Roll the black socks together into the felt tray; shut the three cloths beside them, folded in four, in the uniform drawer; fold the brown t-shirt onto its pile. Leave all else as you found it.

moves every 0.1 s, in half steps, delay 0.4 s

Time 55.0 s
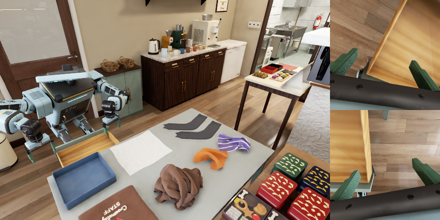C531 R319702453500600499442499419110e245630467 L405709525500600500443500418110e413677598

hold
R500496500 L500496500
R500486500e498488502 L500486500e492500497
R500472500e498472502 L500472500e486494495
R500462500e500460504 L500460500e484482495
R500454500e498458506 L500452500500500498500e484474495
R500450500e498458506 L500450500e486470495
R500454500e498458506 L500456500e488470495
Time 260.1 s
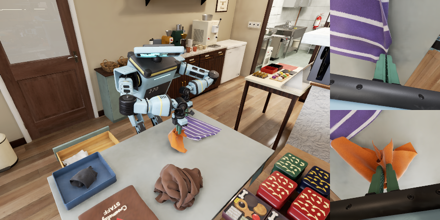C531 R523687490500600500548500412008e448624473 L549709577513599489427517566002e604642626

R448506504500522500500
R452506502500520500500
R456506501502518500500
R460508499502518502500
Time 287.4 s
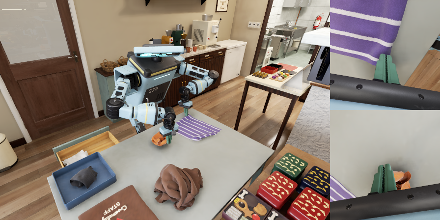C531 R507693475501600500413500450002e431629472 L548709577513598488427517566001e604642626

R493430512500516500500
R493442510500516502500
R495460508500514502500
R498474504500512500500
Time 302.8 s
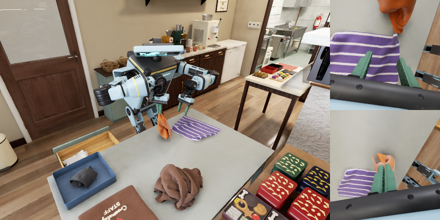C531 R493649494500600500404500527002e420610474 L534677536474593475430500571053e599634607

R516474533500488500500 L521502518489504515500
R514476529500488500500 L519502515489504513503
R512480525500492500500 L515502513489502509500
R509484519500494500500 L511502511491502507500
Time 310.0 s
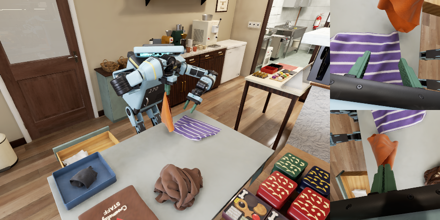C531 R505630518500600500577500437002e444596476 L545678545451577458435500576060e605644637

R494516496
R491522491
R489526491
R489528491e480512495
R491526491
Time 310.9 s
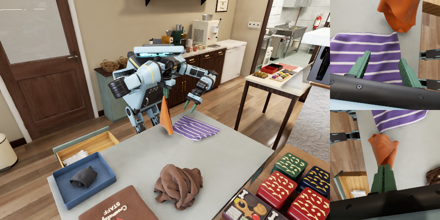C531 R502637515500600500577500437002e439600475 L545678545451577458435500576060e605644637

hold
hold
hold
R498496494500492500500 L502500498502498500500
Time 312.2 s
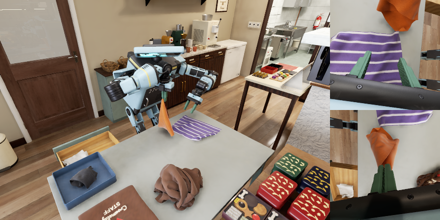C531 R500637509500600500590500456002e435604474 L545678544454578459433500575057e605644635

R500566446506470498500 L505500490504496496500
R500568444504476498500 L505498490504496496500
R498568442506484498500 L505498490504496494500
R499570440506490498500 L505500490506496494497
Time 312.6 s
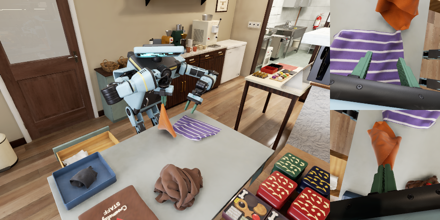C531 R500642500500600503598500480002e430609473 L546678542457581460432500573053e605642632

R497576436506492498500 L505500492506498494500
R499578436506494500500 L505498490504496494500
R499576440504496500500e494524502 L505498490504496494500
R498574444502496498500e496522502 L505500490504496494496
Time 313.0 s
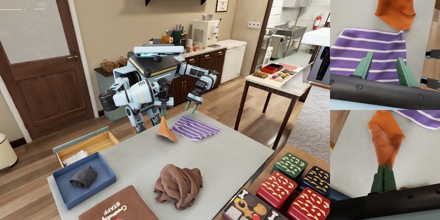C531 R500657488500600508600500498002e425618472 L547677540461584462429500571049e605641628

R496570446502498498500e502522500 L505500490504496496500
R496570450504500500500 L505500492506496496500
R497566454 L505498492504496494500
R497562458502500500500 L505498492504498494496
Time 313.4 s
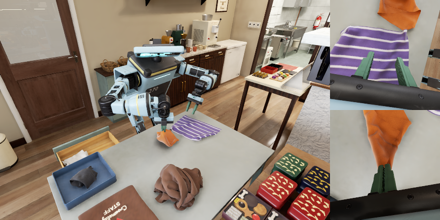C531 R499676472499599514600500504002e423627472 L548677538466587465427500569042e604639623

R497558464 L505500492504498496500e497486486
R496550468 L505498492504496496500
R498542474 L502498494504496496500
R498536480 L502500494504498496497
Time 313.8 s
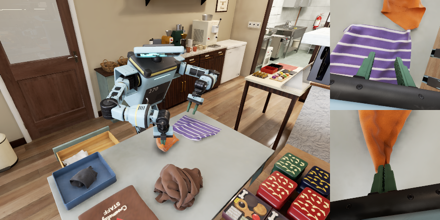C531 R498689462499599516600500504002e424631472 L549677536470589467425500566042e604638620

R497530484 L504500494502498496500
R497528486 L502500496502498498500
R499522490 L500500496502498498500
R499516492
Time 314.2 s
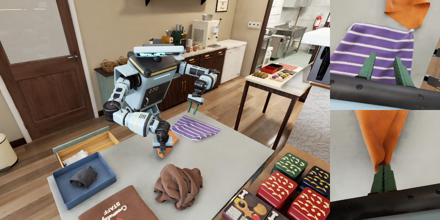C531 R498702455499598517600500505002e427636473 L550677534474592470424500565035e603635617

R498508496 L502500498
L502500500500500500497
hold
hold
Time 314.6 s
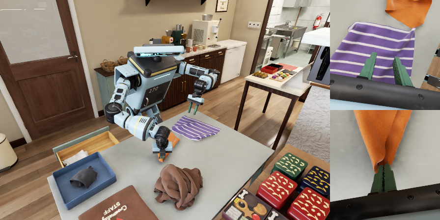C531 R497707452499599517600500504002e428638473 L551677533476593471423500564035e603635615

hold
hold
R502500500
R504500502 B500498500
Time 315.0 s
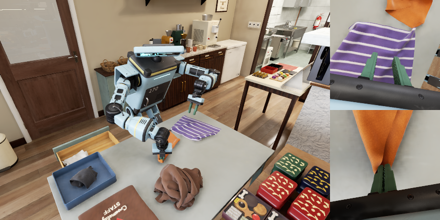C531 R497708451499599517600500504002e428638473 L551677533476593471423500563032e603634615

R508500505 B500496499
R510500507 B500495498
R513500511 B501493498
R517500515500498500500 B501491498
R521502516 B500490498
R521502518e518496497 B500489497
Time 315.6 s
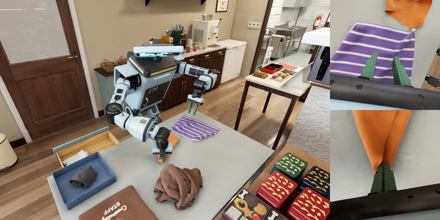C531 R497708451499599517600500504002e428638472 L550677532476593471423500564032e602634614

R523498520500498498500 B500487497
R527498520 B501486496
R528502522502498500500 B501486496
R530502522 B501485496
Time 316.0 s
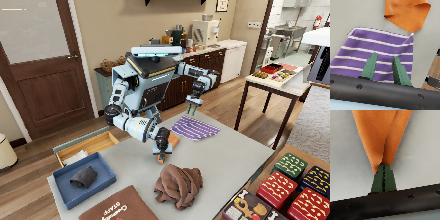C531 R497708452499599517600500504002e427639470 L547677529476593471423500564032e600634611

R530500524 B500484496
R530500526500498500500 B500484496
R528500526 B501484496
R530500524500498500500 B501484496
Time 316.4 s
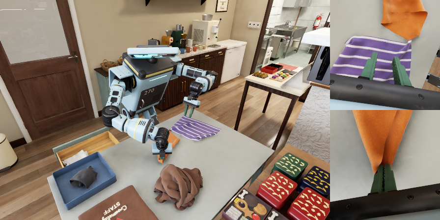C531 R497708451499598518600500505002e426639465 L541677523475593471424500565032e595635604

R530500522 B500485496
R528500522500498500500 B500485497
R526498524 B501486497
R526500522e522496502 B501487496
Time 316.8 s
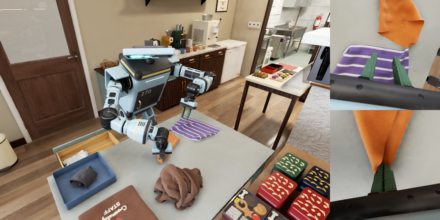C531 R497708451499598518600500504002e424640462 L535677518475593472425500566032e591635599

R525502518 B500488496
R523500516500498500500 B500489497
R517498515 B500490498
R515498513 B501492498
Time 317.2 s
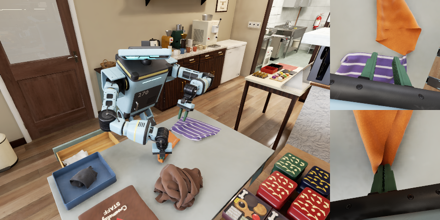C531 R497708452499598517600500504002e423641458 L530677512475593472426500567032e586635593

R513500509 B501494499
R510500507 B500496499
R506500504 B500497499
hold
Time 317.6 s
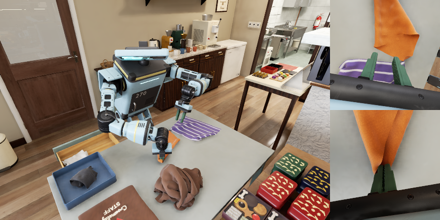C531 R497708451499598518600500504002e422641456 L526677508475593472426500567032e582635588

hold
hold
hold
hold
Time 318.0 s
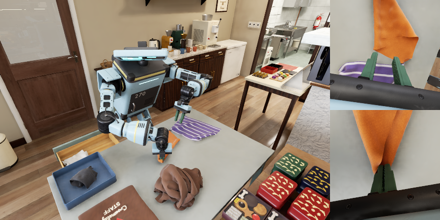C531 R497708451499598517600500504002e422641454 L524677507475593472426500568032e581635586

hold
L498502500502494500500
L498506500502488500500
L498508500504484500500
L496508500506480500500
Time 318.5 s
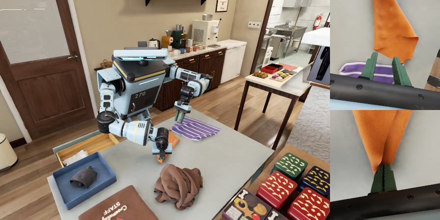C531 R497708451499598518600500504002e422641454 L524677507474593472426500568032e581635586

L496508498506478500500
L494510498506478500500
L494510498506476502500
L494510500506472502500
